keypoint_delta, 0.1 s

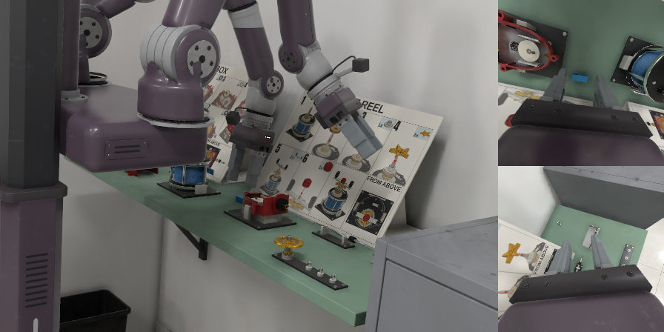R 252 295 1411, 65 71 -27, -40 1 -92, 38. L 21 450 1701, -16 98 -14, -66 0 75, 53. Base. Camera 511, 2 24 97, 100 -8 0

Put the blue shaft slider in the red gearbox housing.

L500505501506500497498499506 B500500500
